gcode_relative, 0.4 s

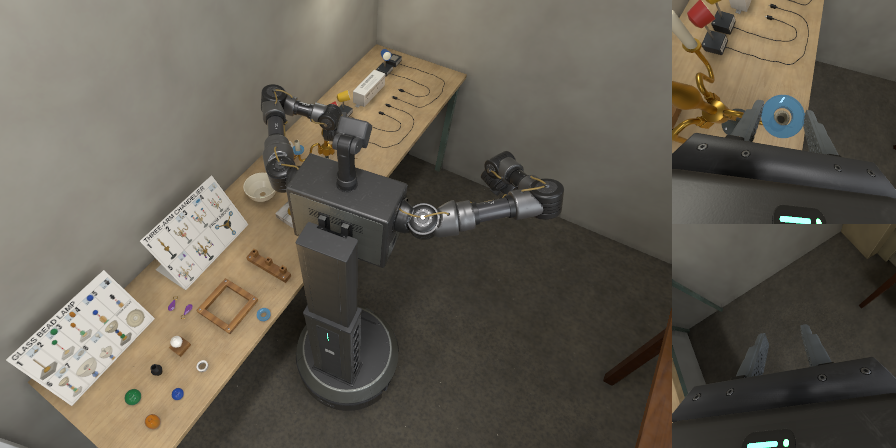R 538 -481 328, 57 -29 -77, -47 -88 -1, 46. L 574 224 311, 68 -6 -73, -12 -99 -3, 56. Base. Camera -828 -419 1752, 52 28 -80, 43 -90 -4

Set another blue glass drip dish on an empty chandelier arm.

T2 G91 G1 X0.3 Y-0.2 Z-9.5 A0.0 B0.0 C0.0 S51.3
